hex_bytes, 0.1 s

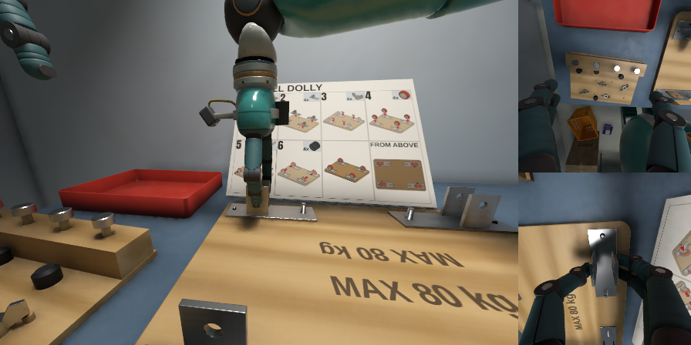R -1 98 260, 2 100 1, 11 -1 99, 28, tips 0 -23 144, 12 22 146, -12 22 146. L -260 -55 173, 0 100 0, 99 0 -13, 126, tips 0 75 145, 12 -74 147, -12 -74 147. Base. Camera 154, 0 25 97, 100 0 0

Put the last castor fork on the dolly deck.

800800800800800800C6F8007308418008A78338008B4834800800800800800800000800800800800800800800800800800800800
